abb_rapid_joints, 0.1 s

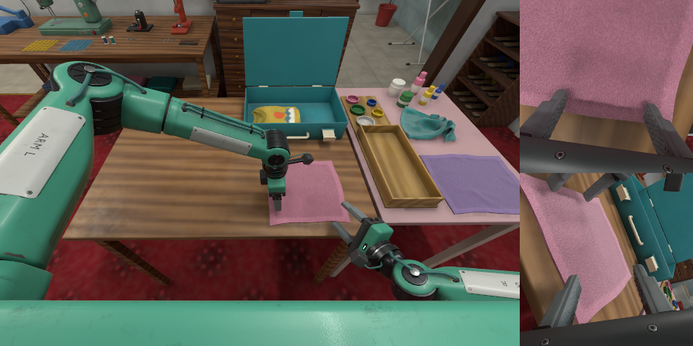R joints 36 74 -94 141 -48 -52 32, 409 -223 90, 87 37 -33, 42 -21 88, 59. L joints 91 9 -117 95 90 -58 -4, 514 -55 35, -1 -9 -100, -100 -2 1, 87. Torso joints 630. Base. Head 0 52. Camera 130 -2 634, 62 0 -79, 0 -100 0
T_ROB_R: MoveAbsJ [35.6,74.0,-94.2,140.5,-47.6,-51.8,32.4], vmax, fine, tool0;
T_ROB_R: g_MoveTo 59.2;
T_ROB_L: MoveAbsJ [91.2,8.9,-116.6,94.7,89.6,-58.3,-3.7], vmax, fine, tool0;
T_ROB_L: g_MoveTo 86.9;
Set_torso [630.0];
Set_base [0.0,0.0,0.0];
Set_head [0.1,51.6];

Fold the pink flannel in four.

T_ROB_R: MoveAbsJ [34.0,74.5,-97.9,138.4,-60.0,-50.8,34.7], vmax, fine, tool0;
T_ROB_L: MoveAbsJ [90.6,8.6,-116.8,94.1,89.2,-58.0,-3.8], vmax, fine, tool0;
Set_torso [630.9];
Set_base [-0.1,0.0,0.0];
